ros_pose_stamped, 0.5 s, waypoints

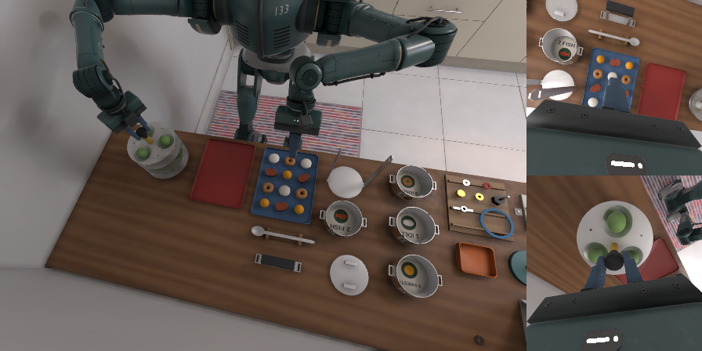R 512 -308 216, 2 1 -100, -90 44 -1, 31. L 512 169 244, 50 0 -86, 0 -100 0, 0. Base. Camera 817 188 833, -35 -13 -93, -21 97 -6
right_pose: {position: {x: 0.5120, y: -0.3078, z: 0.2162}, orientation: {x: -0.529, y: 0.849, z: -0.001, w: 0.011}}
right_gripper: {position: 0.0306}
left_pose: {position: {x: 0.5116, y: 0.1686, z: 0.2444}, orientation: {x: -0.966, y: 0.000, z: -0.260, w: 0.002}}
left_gripper: {position: 0.0000}
base: {forward: 0.0000, left: 0.0000, turn_left: 0.000}

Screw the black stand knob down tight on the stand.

right_pose: {position: {x: 0.5118, y: -0.3078, z: 0.2172}, orientation: {x: -0.507, y: 0.862, z: 0.003, w: 0.009}}
right_gripper: {position: 0.0456}
left_pose: {position: {x: 0.5115, y: 0.1693, z: 0.2440}, orientation: {x: -0.966, y: 0.000, z: -0.260, w: 0.002}}
left_gripper: {position: 0.0003}
base: {forward: 0.0003, left: 0.0000, turn_left: 0.000}
